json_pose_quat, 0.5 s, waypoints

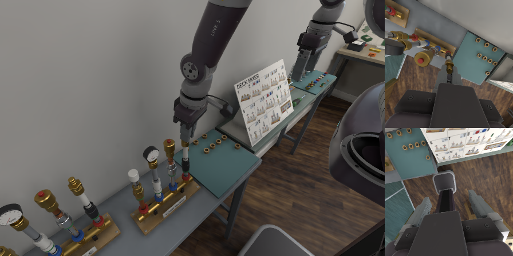R 324 -126 383, 0 0 -100, 0 -100 0, 94. L 447 292 274, 14 4 -99, 26 -97 0, 13. Base. Camera 124 585 677, 54 -53 -65, -69 -72 1
{"right": {"position": [0.324, -0.126, 0.383], "rotation": [0.000, -1.000, 0.000, 0.000], "gripper": 0.094}, "left": {"position": [0.447, 0.292, 0.274], "rotation": [0.010, -0.989, -0.132, -0.070], "gripper": 0.013}, "base": [0.000, 0.000, 0.000]}

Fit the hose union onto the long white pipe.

{"right": {"position": [0.328, -0.124, 0.383], "rotation": [0.000, -1.000, 0.000, 0.001]}, "left": {"position": [0.446, 0.292, 0.277], "rotation": [0.008, -0.989, -0.132, -0.061], "gripper": 0.000}}
